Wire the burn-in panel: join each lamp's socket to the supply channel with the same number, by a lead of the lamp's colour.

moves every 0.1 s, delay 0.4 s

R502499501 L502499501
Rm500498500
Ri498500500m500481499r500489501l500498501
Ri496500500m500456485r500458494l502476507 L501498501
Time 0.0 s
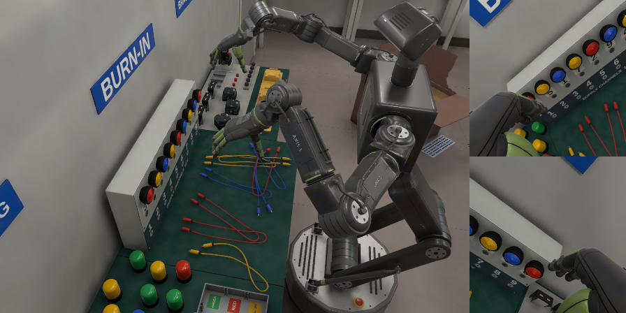C542 R495659549500600500403500523096t515488623i521606624m504606625r487607622l472604602e571641593 L504661440500600501597500476096t515512623i521394624m504394625r487393622l472396602e561655379

R501499501i495500500m502445462r502437467l506446496
Rm502458456r503449447l507439468
Ri498500500m502482468r502476456l505461455
Rr501496479l501489465
Rm500499494l500501483
Rm500500496r500500498
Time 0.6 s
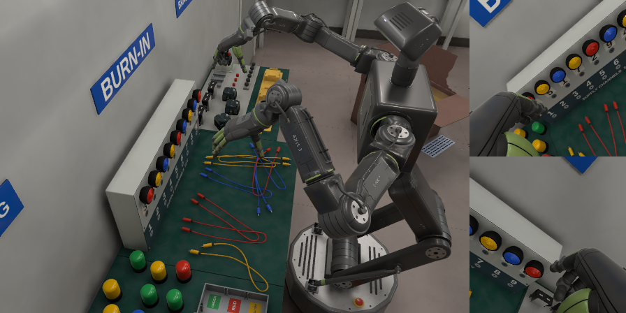C542 R495659550500600500403500523073t515488623i516605624m505548591r489543591l477550598e571641593 L503661440500600501597500476096t515512623i521394624m504394625r487393622l472396602e560655379

Rr500501496l501500497 Lm500502500
Li498500500m500519499r500511501l500502501
Rr500500498 Li496500500m500544485r500542494l502524507
Rr500500499 Li495500500m501555462r502564467l506554496
Lm502542456r503551448l507561468
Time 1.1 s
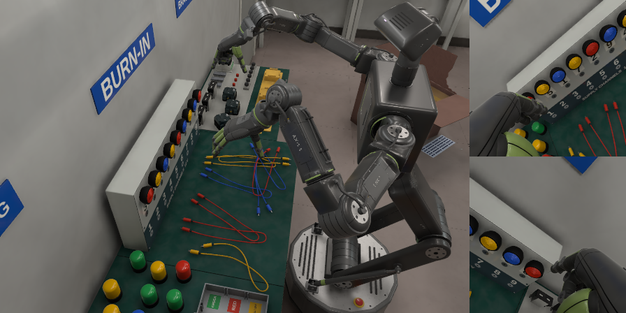C542 R495659549500600500403500523072t515488623i516605624m506544575r490540569l479539560e571641593 L503661440500600501597500476096t515512623i521394624m504394625r487393622l472396602e560655379

Li498500500m502518468r502524456l504538454
Lm501504487r501504479l502512463
Lm501501494l500500483
Lm500500496r500499495l501500494
R502499500
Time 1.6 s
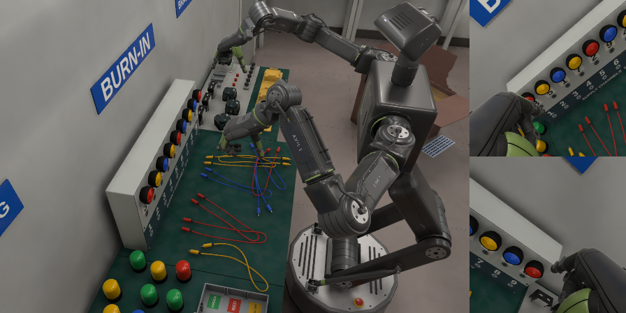C542 R495659549500600500403500523072t515488623i516605624m506544575r490540566l479539560e571641593 L503661440500600501597500476071t515512623i516396624m506456580r490460572l478462570e560655379

R502501498498500500500 Lr500500498
R503503495495500499500 Lr500500499
R503506492491499498500
R504508488488499498500
R506509484485499497500e500510504
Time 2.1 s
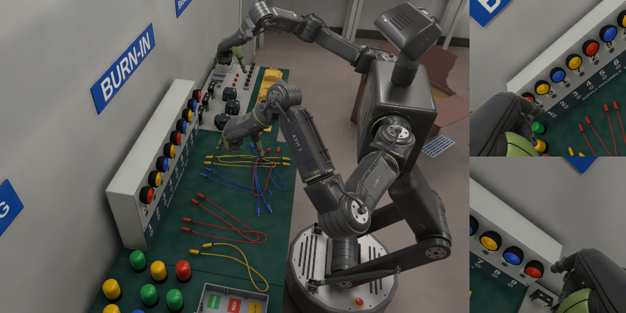C542 R495660549501600498403501523072t515488623i516605624m506544575r490540566l479539560e571641593 L503661440500600501597500476072t515512623i516395624m506456575r490460567l479461559e560655379

R509510480482499495500e501511505
R510509476478500494500e501514505
R512508474475501493500e501518506
R514505473472501491500e501519506
R516501472469502489500e504521508
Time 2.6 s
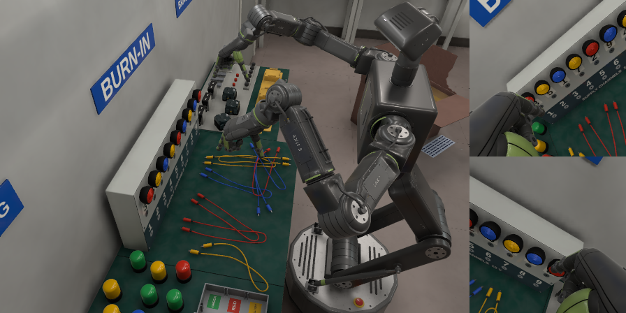C542 R498665539507595471403514520072t515488623i516605624m506544575r490540566l479539560e571646595 L503661440500600501597500476072t515512623i516395624m506456575r490460566l479461559e561655379

R517497472466503486500e504524507
R519490474464504484500e506527508
R519483479462505482500e508527509
R518478484460506478500e509526509
R516472491459507475500e511527509
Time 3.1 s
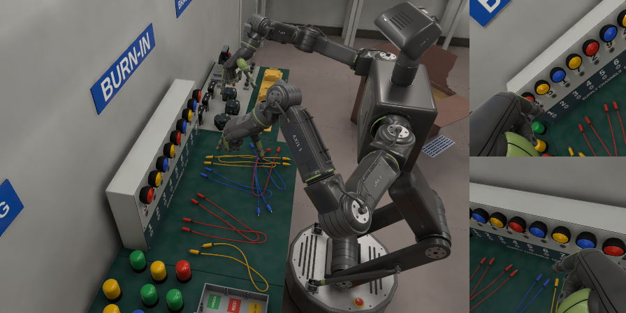C542 R505665523520568429408538510072t515488623i516605624m506544575r490540566l479539560e573657599 L503661440500600501597500476072t515512623i516395624m506456575r490460566l479461559e561655379

R513468500458506472500e512529508
R509464510457506470500e515530508
R505465520456506466500e517531508
R501467531456504464500e519530508
R496471540455503462500e521529507
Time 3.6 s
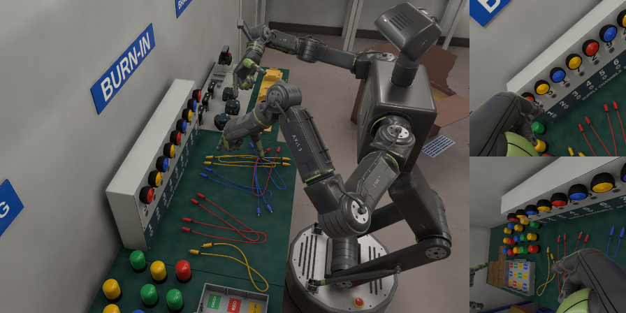C542 R514650515523492403432570478072t515488623i516605624m506544575r490540566l479539560e579671604 L503661440500600501597500476072t515512623i516395624m506456575r490460566l479461559e560655379

R492477549454502460500e523528507
R489486556454500459500e525526507
R487496560454498459500
R487506562455496459500
R487517562454494459500
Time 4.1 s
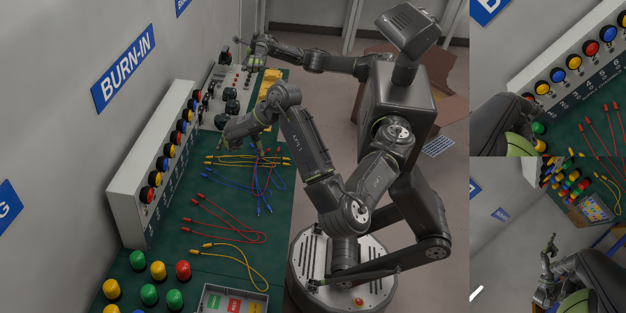C542 R510630537475417450482555418072t515488623i516605624m506544575r490540566l479539560e590686609 L503661440500600501597500476072t515512623i516395624m506456575r490460566l479461559e561655379

R490526559453493460500e530518505
R493534553454492461500
R496542547454491461500
R500546539455491463500
R505548532456492465500
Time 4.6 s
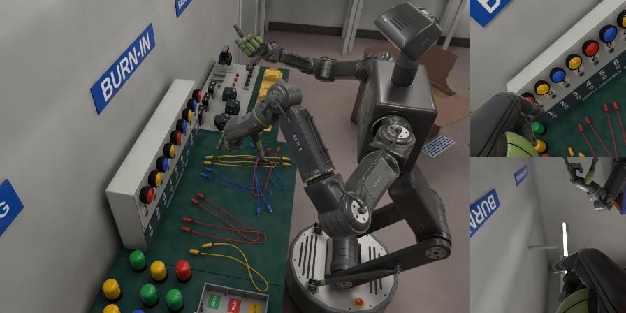C542 R501639572417445509505476403072t515488623i516605624m506544575r490540566l479539560e605697612 L503661440500600501597500476072t515512623i516395624m506456575r490460566l479461559e560655379

R510548526458492466500
R514547523460494467500
R517544522465497469500e527500504
R520541522470498471500e526498504
R524536522475499472500e526494505
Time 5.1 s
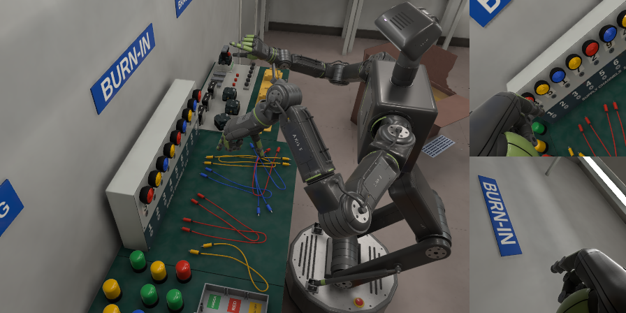C542 R501665589401513511483418445072t515488623i516605624m506544575r490540566l479539560e622702615 L503661440500600501597500476072t515512623i516395624m506456575r490460566l479461559e560655379

R527530521479500473500e524490506
R528524518483500475500e523487507
R529519513485499477500e519485507
R529514508487497479500e517486506
R529510504489496481500e515486505
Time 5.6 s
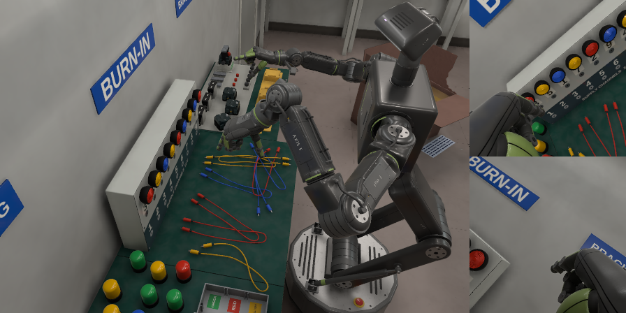C542 R513688600423562487439422490072t515488623i516605624m506544575r490540566l479539560e637699618 L503661440500600501597500476072t515512623i516395624m506456575r490460566l479461559e560655379

R527505500490496484500
R525502497491496486500
R523500495492495487500
R521498495493495489500
R518497495494496491500
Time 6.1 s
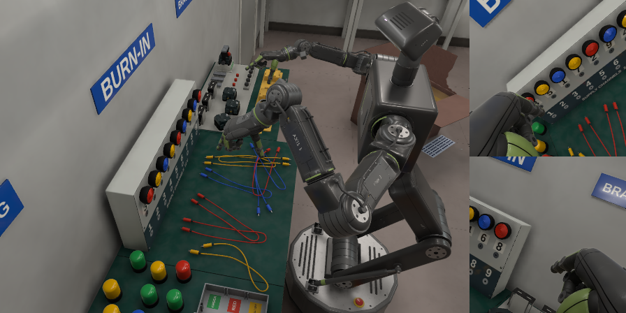C542 R529697603451580466414448501072t515488623i516605624m506544575r490540566l479539560e646691621 L503661441500600501597500476072t515512623i516395624m506456575r490460566l479461559e560655379

R514496495495496493500e504490503
R511496496496497494500
R509498497498498496500
R505498498499498498500
hold
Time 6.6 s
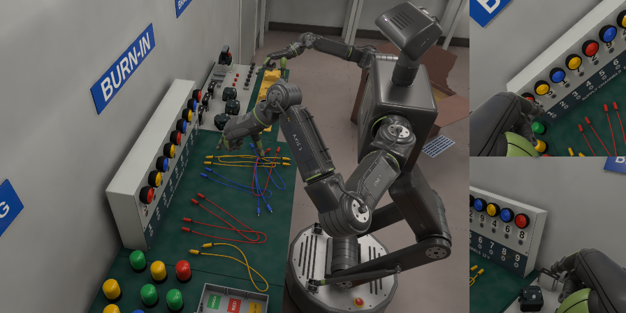C542 R540696600470582452406465500072t515488623i516605624m506544575r490540566l479539560e650686622 L504661441500600501597500476072t515512623i516395624m506456575r490460566l479461559e560655379

R501499499
hold
hold
hold
hold
